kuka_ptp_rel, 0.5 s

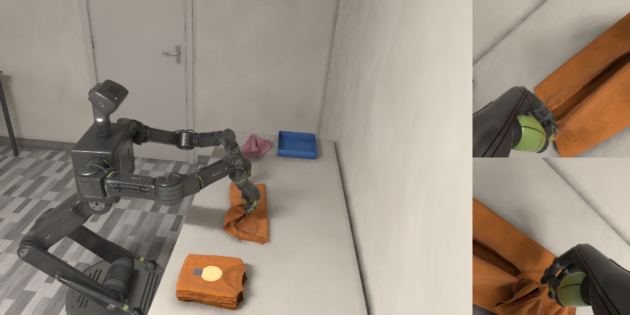R joints 97 21 -95 70 76 -72 53, 621 -96 859, -18 0 -98, 98 -2 -18, 0, tips 16 58 117, 24 53 124, 5 39 120, -13 47 122, -28 49 109. L joints 65 30 -49 85 46 -93 38, 588 181 827, -17 0 -98, -98 -1 17, 0, tips 16 -48 121, 16 -60 125, 4 -55 123, -12 -53 122, -28 -55 110. Torso joints 278. Base. Camera 573 -1474 1827, 0 88 -47, 100 3 4

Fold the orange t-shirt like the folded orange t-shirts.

R: PTP_REL {A1 -3.06, A2 -1.81, A3 0.09, A4 -4.67, A5 0.31, A6 1.89, A7 -4.17}
L: PTP_REL {A1 -0.16, A2 -1.12, A3 -0.33, A4 -3.32, A5 0.22, A6 0.69, A7 -1.20}
